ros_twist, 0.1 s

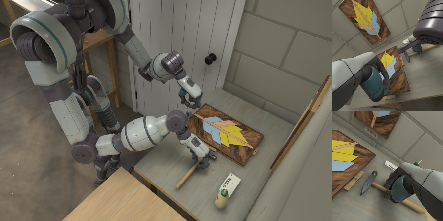R 684 -104 885, 8 -2 -100, 96 -26 8, 7, tips 20 48 153, 32 75 154, 8 76 154. L 545 103 1008, 1 1 -100, -100 0 -1, 0, tips 24 -49 132, 28 -65 135, 9 -54 85. Base. Camera 787 -750 1897, -27 63 -73, 90 43 3

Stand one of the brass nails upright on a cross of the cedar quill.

right_twist: {linear: {x: 0.001, y: 0.001, z: -0.017}, angular: {x: 0.00, y: 0.00, z: 0.00}}
right_gripper: {position: 0.000}
right_thumb: {thumb_x: 0.000, thumb_y: 0.000, thumb_z: 0.000}
right_index: {index_x: 0.000, index_y: 0.000, index_z: 0.000}
right_middle: {middle_x: 0.000, middle_y: 0.000, middle_z: 0.000}
left_twist: {linear: {x: 0.000, y: 0.000, z: 0.000}, angular: {x: 0.00, y: 0.00, z: 0.00}}
left_gripper: {position: 0.000}
left_thumb: {thumb_x: 0.000, thumb_y: 0.000, thumb_z: 0.000}
left_index: {index_x: 0.000, index_y: 0.000, index_z: 0.000}
left_middle: {middle_x: 0.000, middle_y: 0.000, middle_z: 0.000}
cmd_vel: {linear: {x: 0.000, y: 0.000}, angular: {z: 0.00}}
